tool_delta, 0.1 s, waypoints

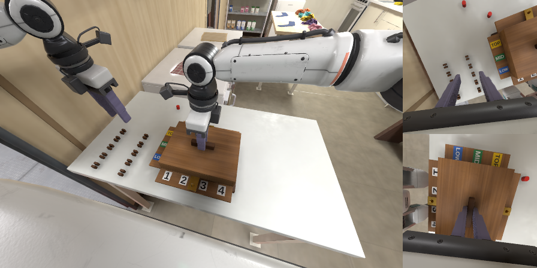R 4 380 265, 0 100 0, 26 0 97, 16. L -268 312 331, 5 99 10, 89 0 -45, 51. Base. Head 15 51. Camera 500, 0 78 63, 100 0 0

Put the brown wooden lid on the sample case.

R500500503501501501484 L500500500 B500500500 E495499
